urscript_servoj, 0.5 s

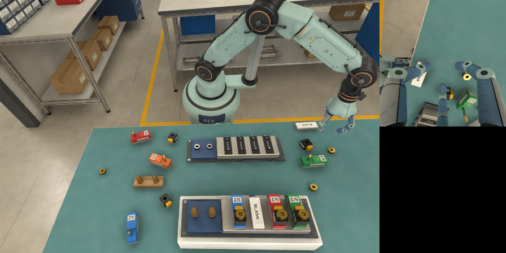R joints -58 26 87 -11 61 67, 279 453 59, 0 0 -100, 100 -7 0, 55, tips 0 -36 146, 31 18 147, -31 18 147. Torso joints 157. Base. Camera 857 -22 758, -65 -8 -76, -3 100 -8
servoj([-1.0181, 0.4603, 1.5220, -0.1913, 1.0611, 1.1749])
rq_move(156)
set_thumb([0.000, -0.036, 0.146])
set_index([0.031, 0.018, 0.147])
set_middle([-0.031, 0.018, 0.147])
set_torso([0.157])
set_base([0.000, 0.000, 0.0000])

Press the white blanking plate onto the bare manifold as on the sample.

servoj([-1.0258, 0.3489, 1.6442, -0.2022, 1.0053, 1.1637])
set_index([0.031, 0.018, 0.146])
set_middle([-0.031, 0.018, 0.146])
